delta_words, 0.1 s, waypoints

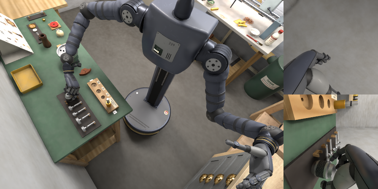R -352 904 441, -43 69 -58, 80 0 -60, 37, tips 15 11 124, 15 83 126, 6 44 74, -10 40 66, -22 39 59. L 333 450 30, -100 -4 4, 3 23 97, 96, tips 15 12 123, 21 -106 124, 4 -106 125, -13 -107 122, -28 -104 102. Base. Camera 962, 10 88 46, 99 -12 0

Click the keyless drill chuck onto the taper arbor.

R left 1 down 6 near 1 cw 1 close 1t500500500i500500500m500500500r500502499l500500500 L right 0 B500500500
